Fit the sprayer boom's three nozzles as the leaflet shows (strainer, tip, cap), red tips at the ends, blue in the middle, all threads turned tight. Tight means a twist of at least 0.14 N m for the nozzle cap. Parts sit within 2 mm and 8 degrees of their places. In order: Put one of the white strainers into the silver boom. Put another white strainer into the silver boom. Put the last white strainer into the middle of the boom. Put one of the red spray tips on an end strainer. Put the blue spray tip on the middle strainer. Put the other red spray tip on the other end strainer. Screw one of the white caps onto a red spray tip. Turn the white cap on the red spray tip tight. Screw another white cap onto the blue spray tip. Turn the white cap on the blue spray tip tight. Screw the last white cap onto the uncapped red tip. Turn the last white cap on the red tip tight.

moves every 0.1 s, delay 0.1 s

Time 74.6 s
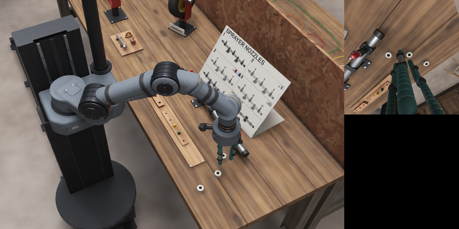C550 R555835476506600500542497409040e500733482

R492518489
R497516495500500499500
R500510499
hold
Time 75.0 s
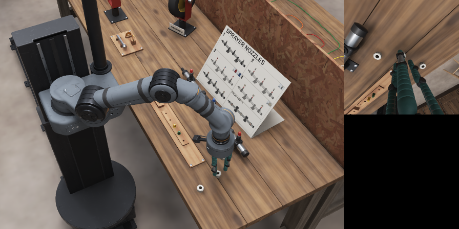C550 R551844470506600500542497409040e499735478

hold
hold
R500506499
R500511498
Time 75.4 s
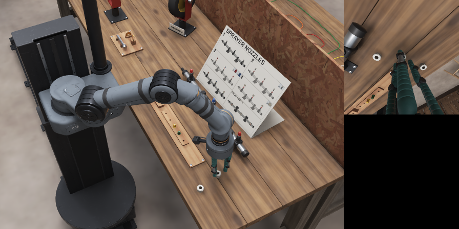C550 R551845470507600500542497409039e500736478

R500513498
R501511499
R501507500
R500505500
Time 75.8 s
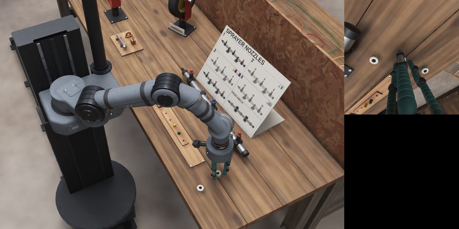C550 R551850469506600500542497409040e501739477

hold
hold
hold
R500500500500500500479
hold
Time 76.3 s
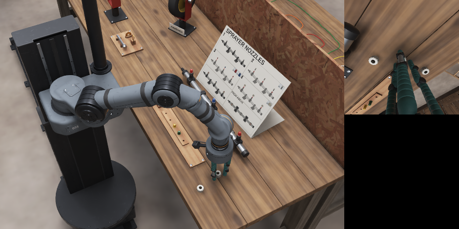C550 R551851469506600500542497409040e501740477

hold
hold
hold
hold
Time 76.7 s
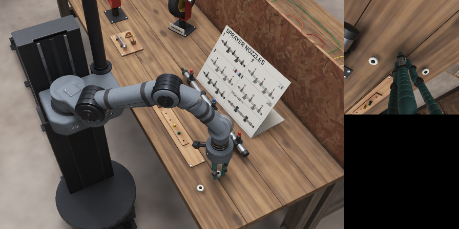C550 R551851469506600500542497409027e501740477

hold
hold
hold
hold
R500490500
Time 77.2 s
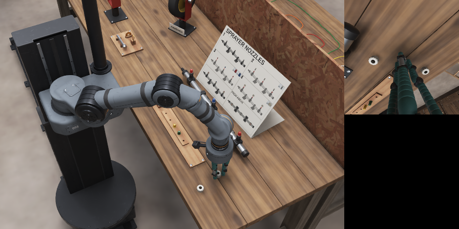C550 R551851469506600500542497409026e501740477

R501479500
R500470501
R501464503
R507459510
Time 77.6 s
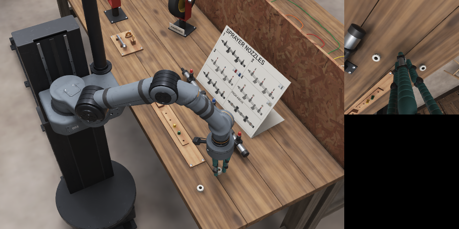C550 R552843469507600500542497409026e499735477

R514458519
R521462528
R526468534
R528472537499500501504
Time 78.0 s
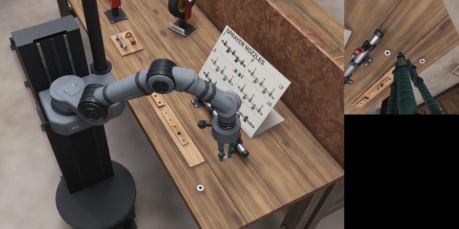C550 R557825477507600500542497409026e498728483

R528475537
R525481534
R522488530
R518498524
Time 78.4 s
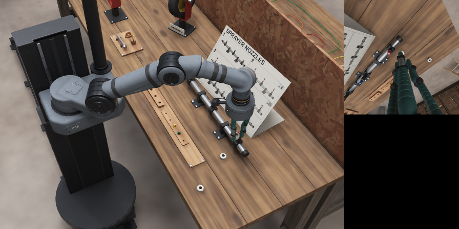C550 R568814492506600499542497409026e506733495

R514505518
R508505510
R503502503
hold
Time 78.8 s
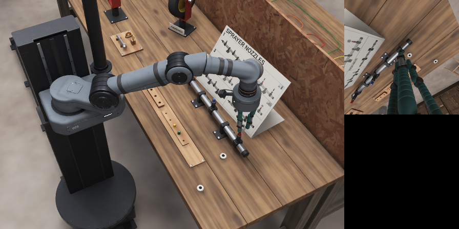C550 R574814500505600499542497409026e511739502

hold
hold
R500502501
R499504500
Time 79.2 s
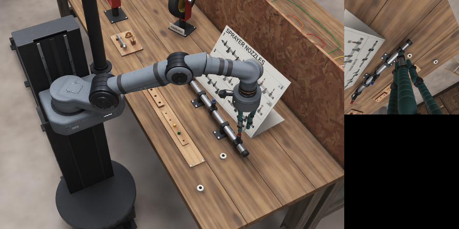C550 R574814500506600499542497409026e511739501

R499506500
R499505500
R499505500
R499505500
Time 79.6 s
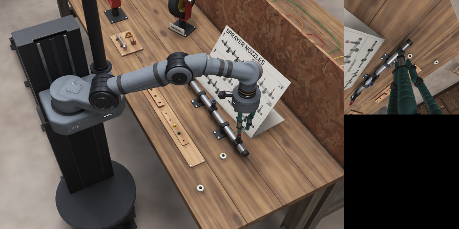C550 R574816500506600499542497409026e511739501

R500505500
R499505500
R499505500
R499505500
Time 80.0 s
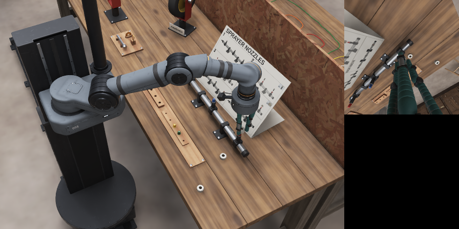C550 R573818500506600499542497409026e511739501

R499505500
R499505500
R499505500
R499505500
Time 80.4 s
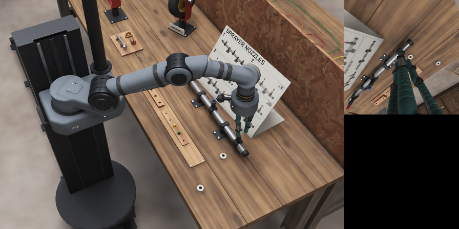C550 R573820500506600499542497409026e510739501

R500504500
R500503500
R500502500
R500502500
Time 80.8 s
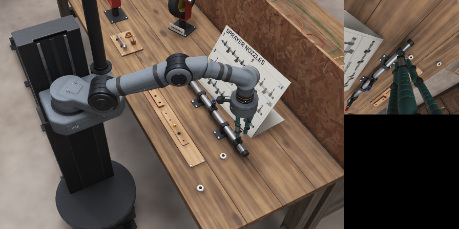C550 R573822500506600499542497409026e510740500

R500502500
R500502500
R500502500
R500503500
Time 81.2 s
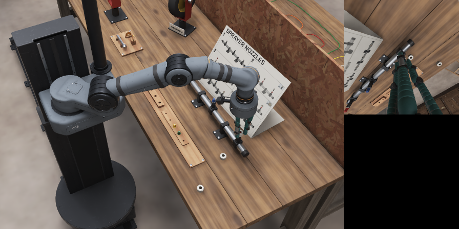C550 R573823500506600499542497409026e510740500

R500503500
R500503500
R500503500
R500503500
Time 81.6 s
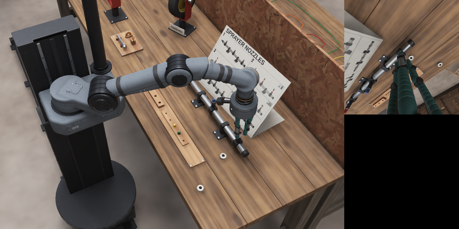C550 R573825500506600499542497409026e511740500

R500503500
R501503500
R501504500
R501505500
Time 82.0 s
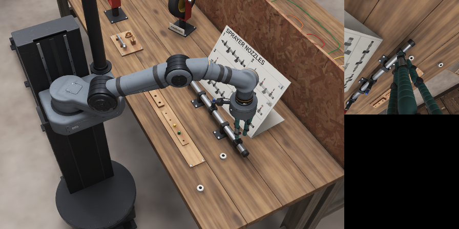C550 R573825500506600499542497409026e511741500

R501501500
hold
hold
hold
hold
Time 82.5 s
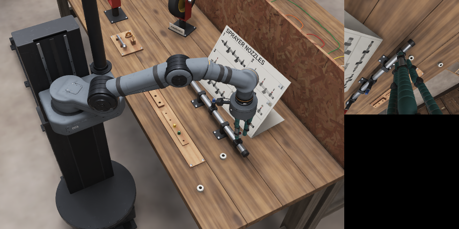C550 R573825500506600499542497409026e511741500

hold
R501501500502523499500
R501501500503546499500
R501501500503553499500
R501501500503553499500
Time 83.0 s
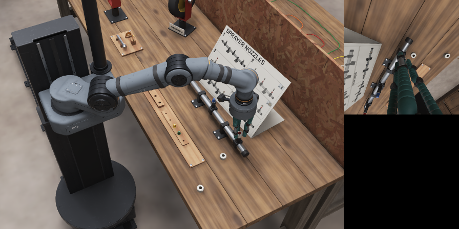C550 R573825500506600499520498402026e511740500

R501501500504554499500
R501501500504554499500
R501501500504554499500
R501501500504554499500
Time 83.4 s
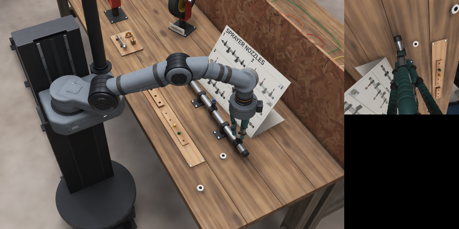C550 R573825500506600499434503425026e511740501

R501501500503554500500
R501501500503553500500
R501501500503553499500
R501501500504554499500
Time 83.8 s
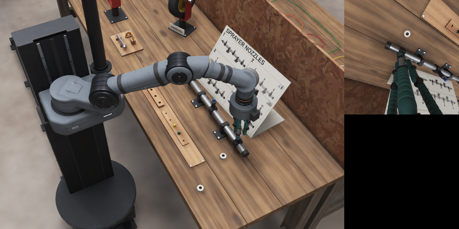C550 R573826500506600499400506496026e511739502

R501501500504554499500
R501501500504554499500
R501501500503554499500
R501501500503554499500
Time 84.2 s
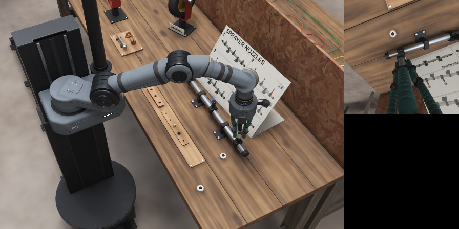C550 R573826500506600499422505562026e511738503

R501501500504554500500
R501501500504550500510
R501501500502531499500
hold
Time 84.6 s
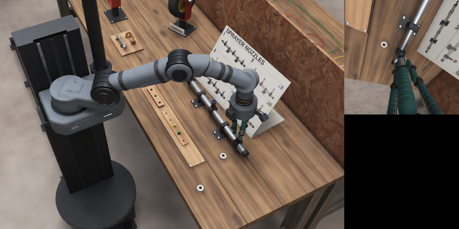C550 R573826500506600500500500600027e512738504

R500499501500501500500
R500499500500496500500
R500500500499478500500
R500501500498459500500
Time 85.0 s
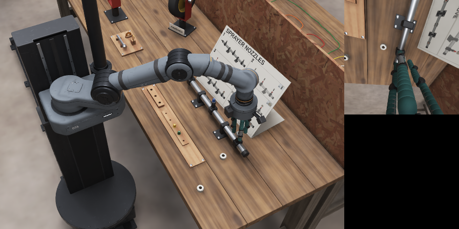C550 R573826500506600500508500600036e511737504

R500500500497451500500
R500500499497450500500
R500500500497449501500
R500500500497449501500
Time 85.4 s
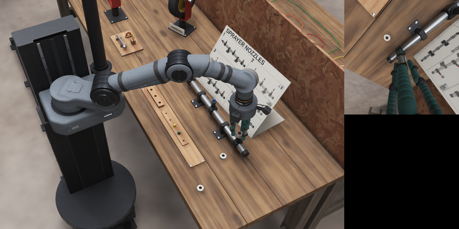C550 R573826500507600499444504582036e511738503

R500500500498449500500
R500500500498449500500
R500500500497449500500
R500500500497449500500
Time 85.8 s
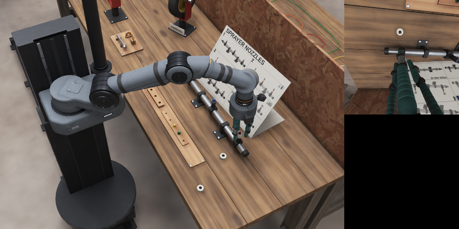C550 R573826500506600500402506519036e511739502

R500500500498449500500
R500500500498449501500
R500500500497449501500
R500501500497449500500
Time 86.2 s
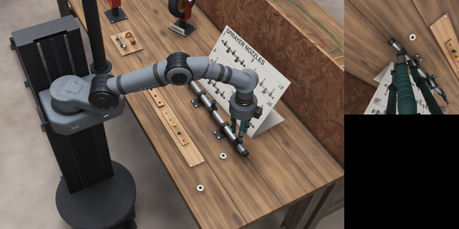C550 R573826500506600500417505445036e511739501

R500500500497449500500
R500499499497450500500
R500500500498450500500
R500500500498449501500
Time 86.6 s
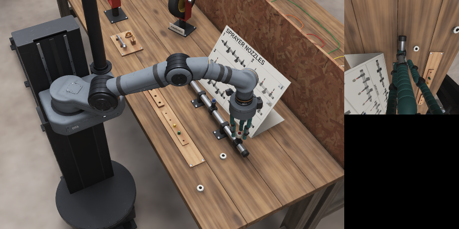C550 R573826500507600499479501402036e511740501

R500500500497449501500
R500500500497449500500
R499501500497449500500
R500500499497449500500
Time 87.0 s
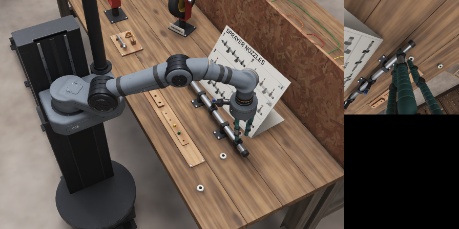C550 R573826500506600500553496415036e510740500

R500500500497449501500
R500500500497449501500
R500500501497449500500
R500500500497449500500
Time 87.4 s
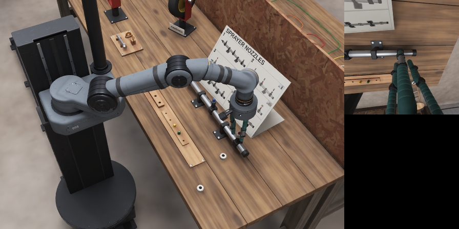C550 R573826500506600499597494477036e511741500

R500500500497450501500
R500500500498453501500
R500501500499470500500
hold
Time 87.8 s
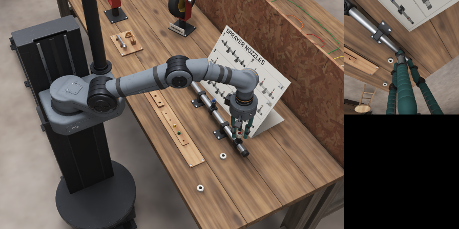C550 R573826500506600500587495550036e511742500

hold
R501500501500500500483
R501500501
hold
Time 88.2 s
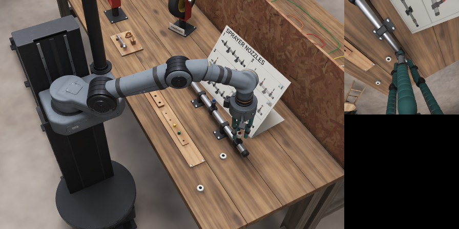C550 R573826500506600500582495557035e510741499

hold
hold
hold
hold
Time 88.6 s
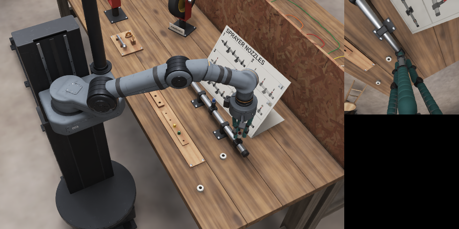C550 R573826500506600500582495557025e511742500

hold
R501499500501522500500
R501499500502543499500
R501499500503551499500
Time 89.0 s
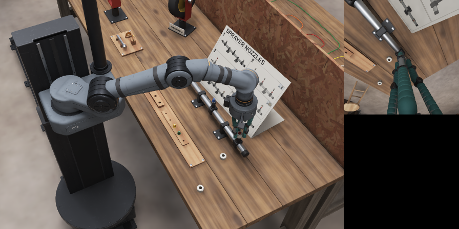C550 R573826500506600499588495547025e511742500

R501499500504551499500
R501499500504551499500
R501499500503551499500
R501499500503551499500
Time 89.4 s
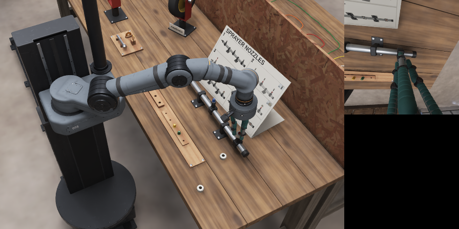C550 R573826500506600499596494472025e511741500

R501499500503551499500
R501499500504551499500
R501499500503551498500
R501499500503551499500e497499498
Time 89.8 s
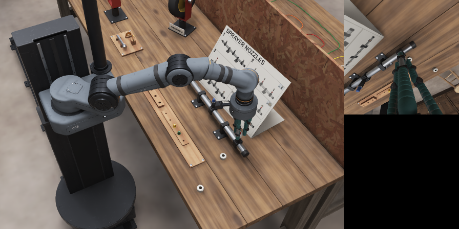C550 R573826500505600499549497413025e511741501

R501499500503551499500
R501499500504551499500
R501499500503551498500
R501499500503551499500
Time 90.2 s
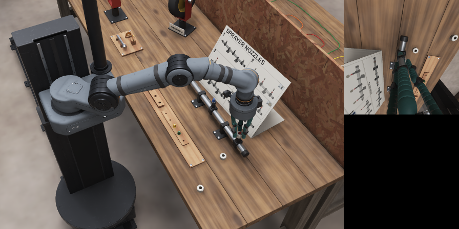C550 R573826500505600499483500401025e511741501

R501499500503551499500
R501499500503551499500
R501499500503551499500
R501499500503551499500
